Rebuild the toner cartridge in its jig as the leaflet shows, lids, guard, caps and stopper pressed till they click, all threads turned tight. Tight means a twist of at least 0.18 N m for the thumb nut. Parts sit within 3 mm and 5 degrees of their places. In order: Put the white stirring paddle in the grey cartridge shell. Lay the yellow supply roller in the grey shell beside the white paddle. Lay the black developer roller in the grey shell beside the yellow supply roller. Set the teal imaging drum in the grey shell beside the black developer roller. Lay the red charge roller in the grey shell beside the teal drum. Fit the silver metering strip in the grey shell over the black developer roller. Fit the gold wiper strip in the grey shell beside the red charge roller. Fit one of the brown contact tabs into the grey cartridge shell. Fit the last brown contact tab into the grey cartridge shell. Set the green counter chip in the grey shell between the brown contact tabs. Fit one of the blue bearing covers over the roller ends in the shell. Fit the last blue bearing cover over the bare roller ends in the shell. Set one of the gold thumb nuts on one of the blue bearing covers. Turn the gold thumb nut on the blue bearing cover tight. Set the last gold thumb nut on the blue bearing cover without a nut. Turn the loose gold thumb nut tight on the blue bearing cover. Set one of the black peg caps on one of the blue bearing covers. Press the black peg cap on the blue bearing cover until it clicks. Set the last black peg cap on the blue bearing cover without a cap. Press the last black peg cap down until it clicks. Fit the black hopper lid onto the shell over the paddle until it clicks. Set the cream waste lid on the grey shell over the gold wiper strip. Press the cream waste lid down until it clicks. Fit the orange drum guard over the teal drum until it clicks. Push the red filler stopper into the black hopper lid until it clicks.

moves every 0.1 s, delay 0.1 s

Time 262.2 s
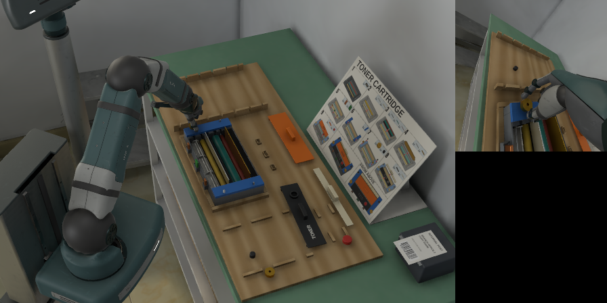C545 R475829608500600500533500594002t500535624i529558625m506545569e449714520

Rt514509499i494489496
Rt514509498
Rt514510498i494489495
Rt514512496
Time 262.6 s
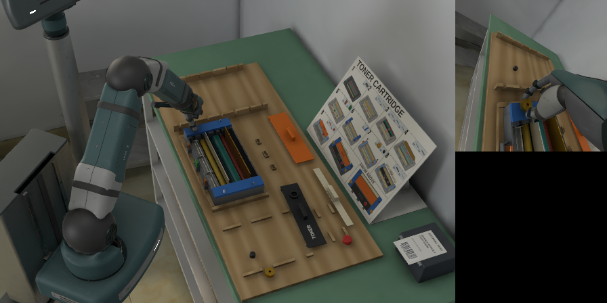C545 R475829608500600500533500594004t503533624i527559626m506545569e449714520

Rt514513496i494487494
Rt514514495i494486494
Rt513515495
Rt512517494i497485494
